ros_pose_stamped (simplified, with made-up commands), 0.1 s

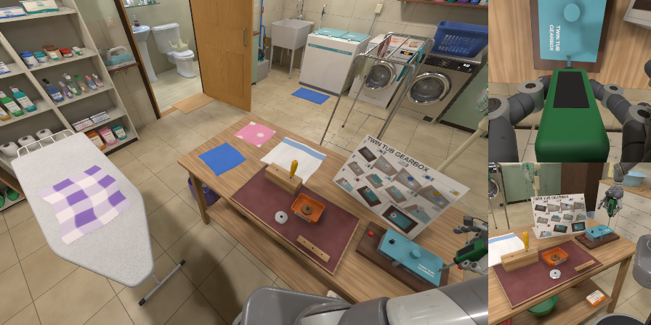R 360 -500 1011, 2 1 -100, 85 -52 1, 35, tips 0 -30 175, 30 95 176, 0 28 177, -30 102 174. Base. Camera 19 170 1679, 69 11 -71, 16 -99 0
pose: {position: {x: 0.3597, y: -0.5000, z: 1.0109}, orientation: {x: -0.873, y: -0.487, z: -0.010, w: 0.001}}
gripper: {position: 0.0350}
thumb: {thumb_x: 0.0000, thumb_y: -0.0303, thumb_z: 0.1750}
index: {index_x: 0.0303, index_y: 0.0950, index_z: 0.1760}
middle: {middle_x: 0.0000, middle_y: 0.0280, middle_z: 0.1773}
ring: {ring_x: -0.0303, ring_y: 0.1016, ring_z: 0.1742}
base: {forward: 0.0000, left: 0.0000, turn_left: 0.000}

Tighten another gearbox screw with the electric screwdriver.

pose: {position: {x: 0.3597, y: -0.4990, z: 1.0039}, orientation: {x: -0.874, y: -0.486, z: -0.011, w: 0.003}}
gripper: {position: 0.0203}
thumb: {thumb_x: 0.0000, thumb_y: -0.0063, thumb_z: 0.1670}
index: {index_x: 0.0303, index_y: 0.0946, index_z: 0.1762}
middle: {middle_x: 0.0000, middle_y: -0.0090, middle_z: 0.1613}
ring: {ring_x: -0.0303, ring_y: 0.1076, ring_z: 0.1698}
base: {forward: 0.0001, left: 0.0000, turn_left: 0.000}
